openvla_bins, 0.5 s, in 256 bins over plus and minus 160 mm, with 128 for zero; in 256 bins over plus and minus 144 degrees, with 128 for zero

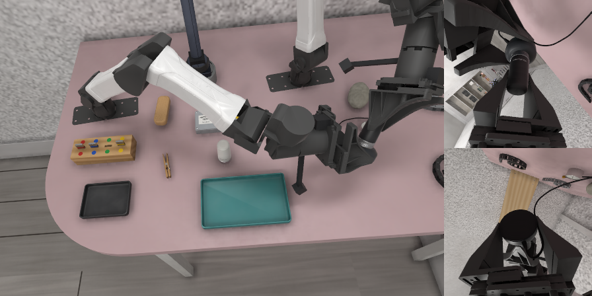R 286 11 634, 98 -11 16, -19 -48 86, 64. L 311 -46 604, -15 97 17, 83 3 56, 33. Camera 710, -7 -50 -87

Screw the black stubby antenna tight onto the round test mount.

128 128 129 128 128 128 202 126 128 128 118 157 142 102
